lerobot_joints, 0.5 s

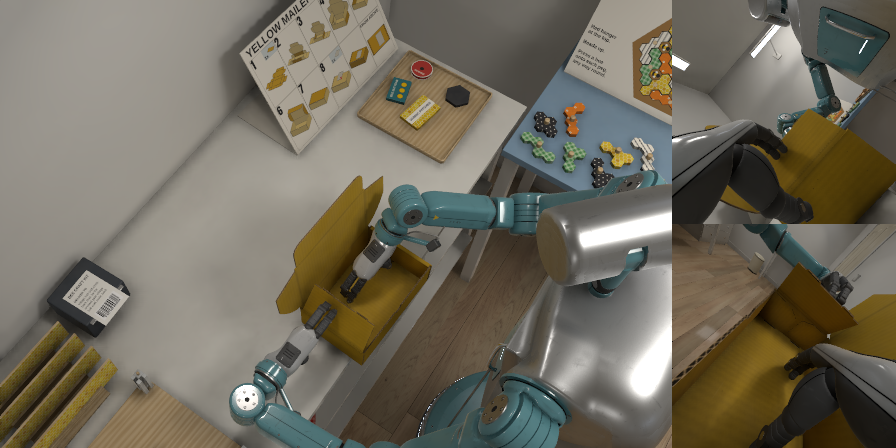R joints 39 7 -39 91 -135 78 147, 466 19 817, 2 1 -100, 24 97 1, 96, tips 15 -13 123, 21 106 124, 5 100 126. L joints 33 26 -5 69 113 -95 -92, 473 192 897, 5 -76 -65, 9 65 -75, 73, tips 15 -3 124, 21 -90 125, 4 -91 125. Torso joints 289. Base. Camera 155 631 2365, 26 -39 -88, -82 -57 1
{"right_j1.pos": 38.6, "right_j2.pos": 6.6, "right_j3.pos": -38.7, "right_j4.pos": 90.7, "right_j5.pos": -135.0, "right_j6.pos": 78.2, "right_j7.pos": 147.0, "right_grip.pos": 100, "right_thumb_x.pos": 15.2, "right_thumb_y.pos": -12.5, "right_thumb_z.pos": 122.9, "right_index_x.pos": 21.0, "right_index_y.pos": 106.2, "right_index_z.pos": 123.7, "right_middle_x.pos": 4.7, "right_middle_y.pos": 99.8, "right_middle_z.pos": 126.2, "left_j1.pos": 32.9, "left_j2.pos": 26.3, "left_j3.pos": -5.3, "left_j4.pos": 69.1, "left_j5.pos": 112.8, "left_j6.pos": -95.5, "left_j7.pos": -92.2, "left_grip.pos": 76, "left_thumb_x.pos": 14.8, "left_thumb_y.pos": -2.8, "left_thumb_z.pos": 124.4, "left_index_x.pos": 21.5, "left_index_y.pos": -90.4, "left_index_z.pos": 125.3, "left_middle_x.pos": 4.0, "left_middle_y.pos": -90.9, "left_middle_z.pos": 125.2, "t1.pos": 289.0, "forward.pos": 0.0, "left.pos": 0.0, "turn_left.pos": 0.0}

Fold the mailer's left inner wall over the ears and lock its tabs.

{"right_j1.pos": 39.1, "right_j2.pos": 6.3, "right_j3.pos": -39.6, "right_j4.pos": 88.7, "right_j5.pos": -135.9, "right_j6.pos": 79.4, "right_j7.pos": 147.3, "right_grip.pos": 100, "right_thumb_x.pos": 15.3, "right_thumb_y.pos": -12.1, "right_thumb_z.pos": 123.3, "right_index_x.pos": 20.9, "right_index_y.pos": 106.3, "right_index_z.pos": 123.6, "right_middle_x.pos": 4.3, "right_middle_y.pos": 97.1, "right_middle_z.pos": 127.9, "left_j1.pos": 29.2, "left_j2.pos": 26.0, "left_j3.pos": -9.1, "left_j4.pos": 81.5, "left_j5.pos": 98.5, "left_j6.pos": -84.8, "left_j7.pos": -100.1, "left_grip.pos": 21, "left_thumb_x.pos": 17.3, "left_thumb_y.pos": -40.1, "left_thumb_z.pos": 119.1, "left_index_x.pos": 20.6, "left_index_y.pos": -64.8, "left_index_z.pos": 123.2, "left_middle_x.pos": 4.0, "left_middle_y.pos": -76.1, "left_middle_z.pos": 123.7, "t1.pos": 288.3, "forward.pos": 0.0, "left.pos": 0.0, "turn_left.pos": 0.0}
